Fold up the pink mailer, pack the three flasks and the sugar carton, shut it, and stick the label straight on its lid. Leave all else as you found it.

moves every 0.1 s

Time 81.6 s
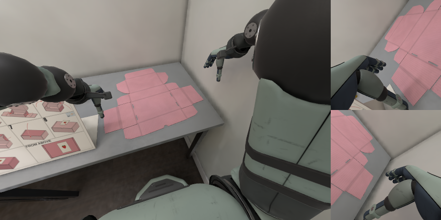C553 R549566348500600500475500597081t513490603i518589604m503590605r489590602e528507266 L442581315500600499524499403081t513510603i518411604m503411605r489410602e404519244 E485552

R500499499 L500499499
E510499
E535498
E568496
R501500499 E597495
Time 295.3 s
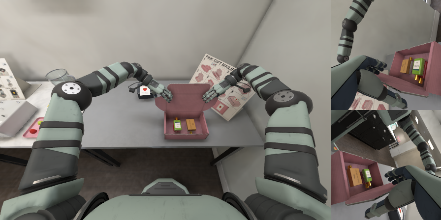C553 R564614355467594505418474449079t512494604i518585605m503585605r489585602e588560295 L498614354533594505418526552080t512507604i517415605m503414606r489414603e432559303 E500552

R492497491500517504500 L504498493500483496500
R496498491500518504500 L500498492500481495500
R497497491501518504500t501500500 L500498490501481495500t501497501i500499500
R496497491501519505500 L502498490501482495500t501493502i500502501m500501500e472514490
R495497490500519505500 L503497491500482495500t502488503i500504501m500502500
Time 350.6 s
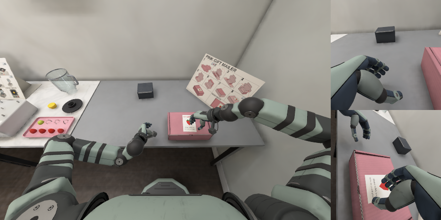C553 R541629322492599489436504577035t512516604i518563605m503564605r490563602e616567271 L481649326556575536554501416052t513493604i518428605m503428605r489427602e402604284 E500552

R504494499500502500500 L487498504501502502500e475532448
R504496499500502500500 L487498505501502501500e482520459
R504496499500502500500 L488498504501502501500e487512468
R504495499500502500500 L489499504500502501500
R505495499500503500500 L490499503500503501500
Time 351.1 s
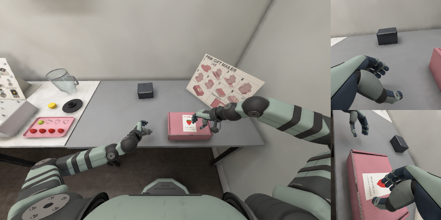C553 R543627322492599489439504579035t512516604i518563605m503564605r490563602e617566269 L475649329555576535551503414052t513493604i518428605m503428605r489427602e393614264 E500552

R505495499 L490499503500503501500
R504495499500502499500 L490500503499502501500
R504495499500502499500 L490500503499502501500
R507493499500504500500 L485499504500504502500
R514486498500507500500 L469497505499510504500
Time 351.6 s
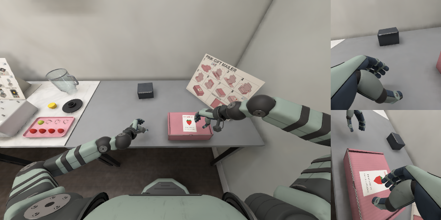C553 R547624322491599489444504583035t512516604i518563605m503564605r490563602e618565267 L468649331555578531545503411052t513493604i518428605m503428605r489427602e388611261 E500552

R521479498500510499500 L453494504498515507500
R523476498500511498500 L446493498497518508500
R523476498500512498500 L446493493497519508500
R524476498500512499500 L446493489497520508500
R525476499500512499500 L448493487497521509500
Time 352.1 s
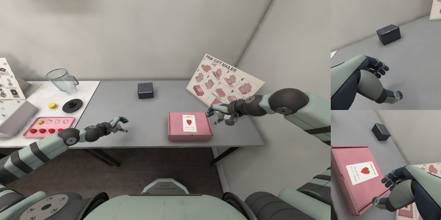C553 R558613322491599491460505592035t512516604i518563605m503564605r490563602e622562259 L443646330551586511516503401052t513493604i518428605m503428605r489427602e376587249 E500552

R525476499500512499500 L449493485496521509500
R521479499500511499500 L455493487497518507500
R512488498 L475496492499511504500
R504496499
hold
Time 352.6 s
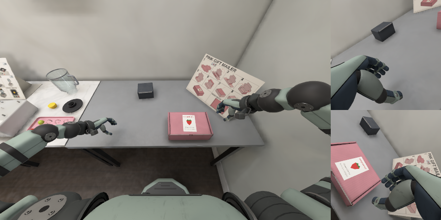C553 R566605321491599492473506596035t512516604i518563605m503564605r490563602e623561255 L425644325542591496490500400052t513493604i518428605m503428605r489427602e373578242 E500552

hold
L501499499
hold
L501499498
hold
hold
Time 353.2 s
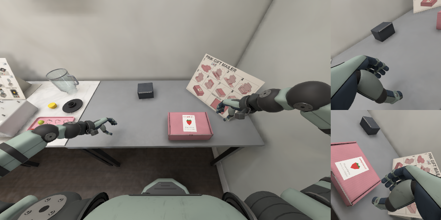C553 R566605321491599492473506596035t512516604i518563605m503564605r490563602e623561255 L425644324542591496490500400052t513493604i518428605m503428605r489427602e373577241 E500552

hold
B501500505
B505498516
B509497530
B513495544
B517495555
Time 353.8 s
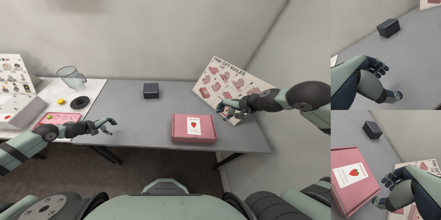C553 R566605322491599492473505596035t512516604i518563605m503564605r490563602e622561256 L425644325542591496490500400052t513493604i518428605m503428605r489427602e373578242 E500552

B520494565
B522493572
B523493574
B523493575
B522494572
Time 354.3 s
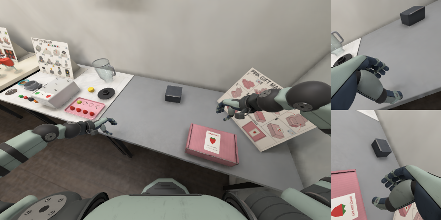C553 R566605321491599492473506596035t512516604i518563605m503564605r490563602e622561255 L425644324542591496490500400052t513493604i518428605m503428605r489427602e373577241 E500552

B520494567
B517495557
B514495547
B510496533
B505498519
